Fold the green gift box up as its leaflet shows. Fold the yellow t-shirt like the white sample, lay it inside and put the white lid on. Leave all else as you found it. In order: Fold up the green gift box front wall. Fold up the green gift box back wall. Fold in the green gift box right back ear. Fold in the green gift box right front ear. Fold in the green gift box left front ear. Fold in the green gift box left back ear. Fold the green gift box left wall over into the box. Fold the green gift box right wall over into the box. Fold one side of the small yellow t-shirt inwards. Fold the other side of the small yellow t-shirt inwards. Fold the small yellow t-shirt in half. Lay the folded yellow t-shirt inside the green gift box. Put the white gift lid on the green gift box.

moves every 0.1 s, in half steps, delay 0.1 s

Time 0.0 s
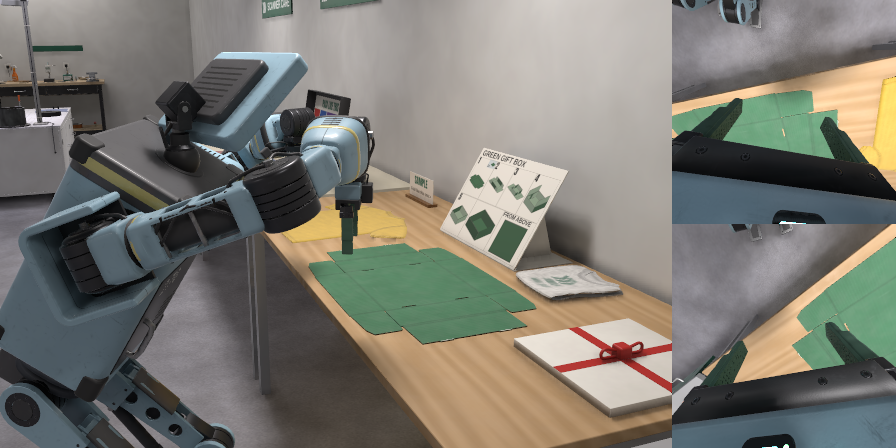C516 R506600558500600499510501600110e479557488 L474605660500600501511499599110e428586709

hold
B503502505
B512508516
B524516532
B535523547
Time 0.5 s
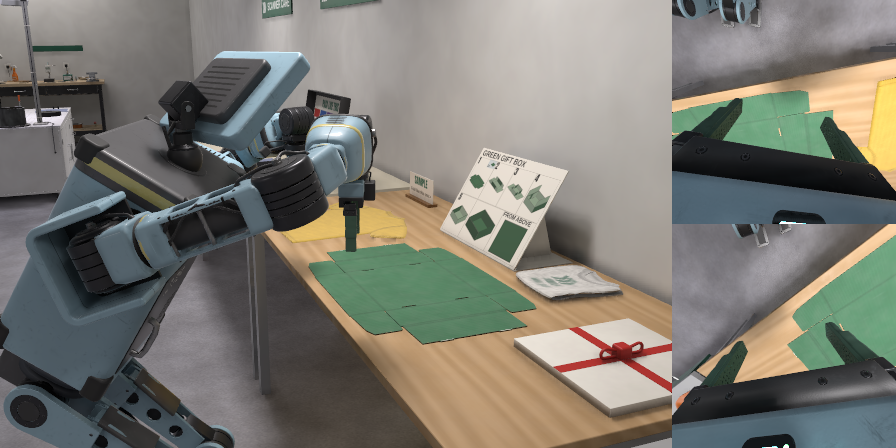C516 R508600563500600500506500600110e483557490 L474605664501600501508499600110e427586711

B542529558
B547533565
B549534567
B548534567
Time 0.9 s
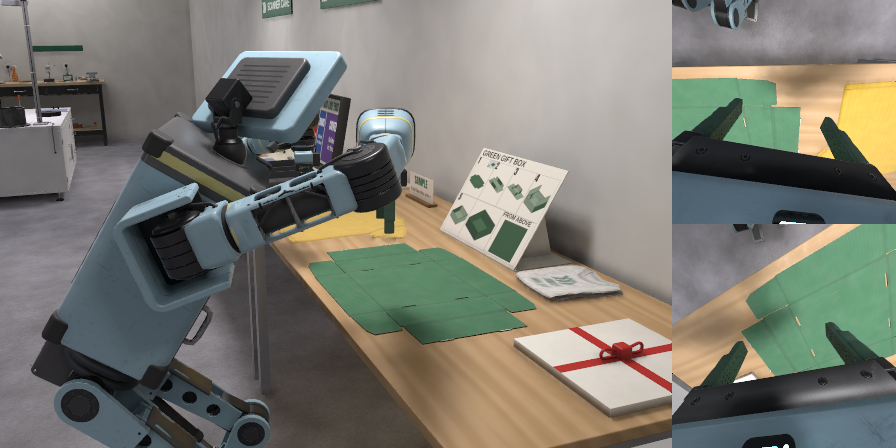C516 R528600598500600500488500599110e512557518 L475605690500600501489499599110e420586726

B544531562
B538527553
B529520541
B519512526
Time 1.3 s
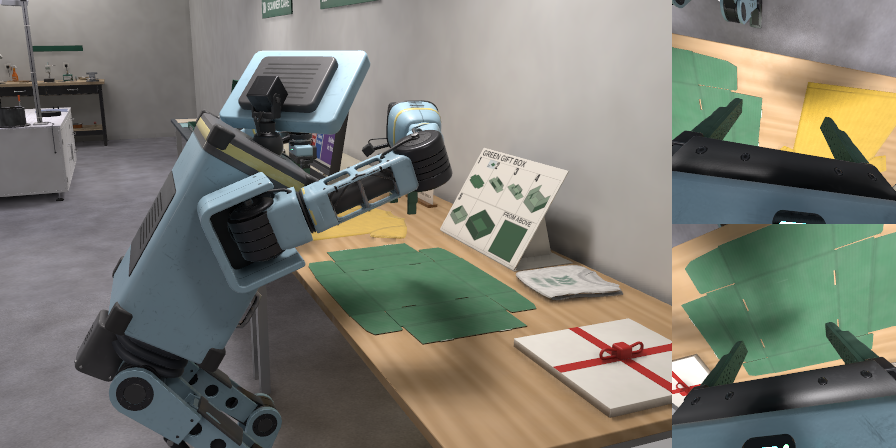C516 R540600634500600499471501596110e540557555 L472606716500600500472500596110e410586742

B507504511
hold
hold
hold
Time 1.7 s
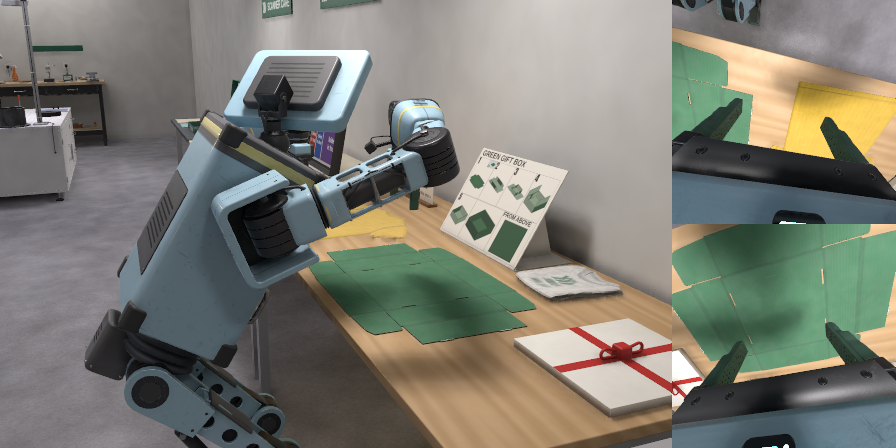C516 R540600640500600499467501595110e545557565 L470605719500600501469500595110e407586745

hold
hold
hold
hold
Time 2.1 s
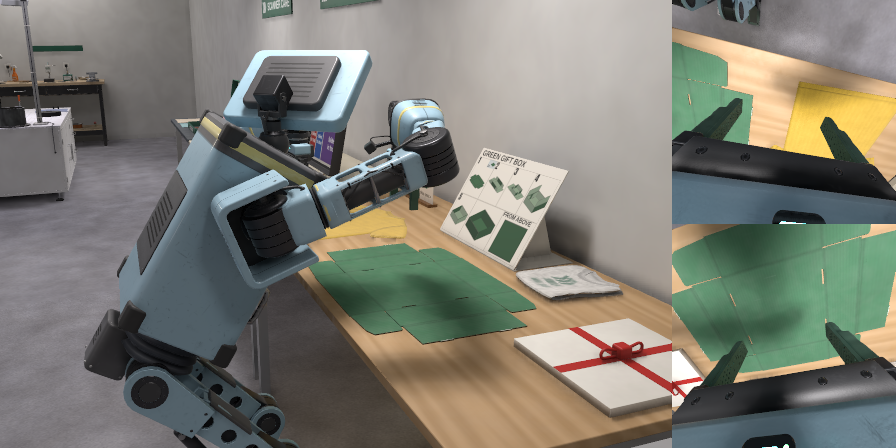C516 R540600640500600499468501595110e545557564 L470605719500600501469499595110e407586745

R496506495500494500500
R490514491500486500500
R486522486500478500500
R483526483500472500500
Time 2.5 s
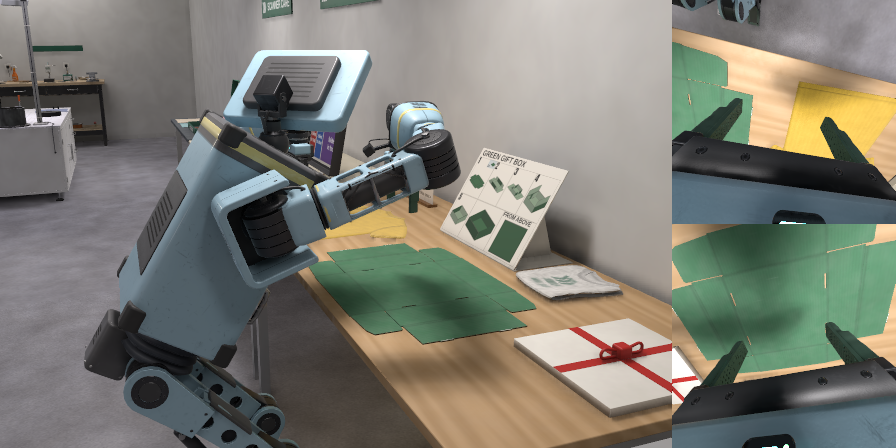C516 R539602639500600500461500592110e546558563 L470605719500600501469499595110e407586745

R480530482500470500500
R480528482500470500500
R481528484500470500500
R481528484500470500500
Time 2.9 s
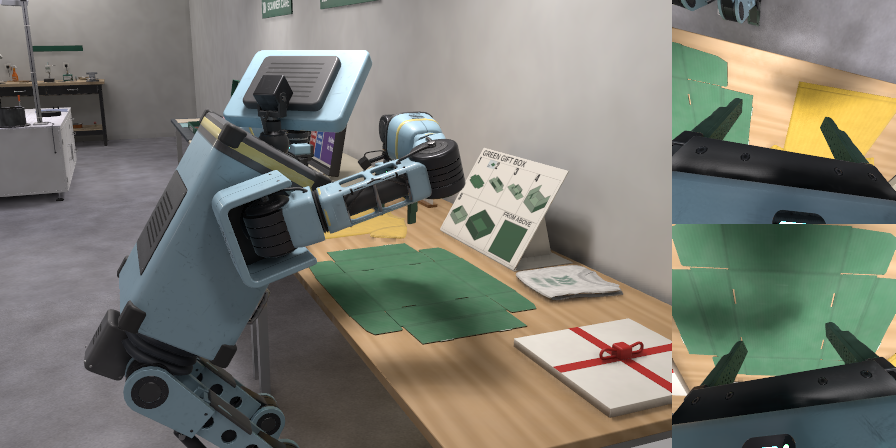C516 R535608635500600500441500581110e548562560 L470605719500600501469500595110e407586745

R480528482500472500500
R480530482500472500500e505510485
R480530482500470500500e505514490
R480528482500470500500e506516487
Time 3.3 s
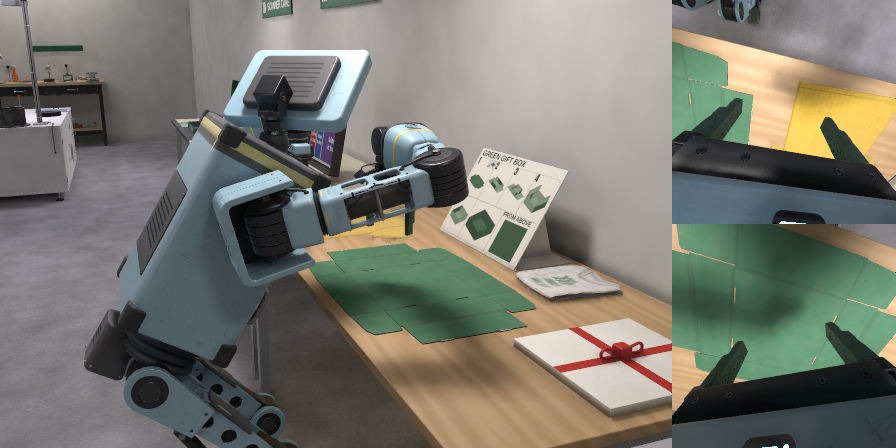C516 R530615631501600500424500565110e549565557 L470605719500600501469499595110e407586745

R482528481498472501500
R482528481498472501500
R480530482500470500500
R480528482500470500500
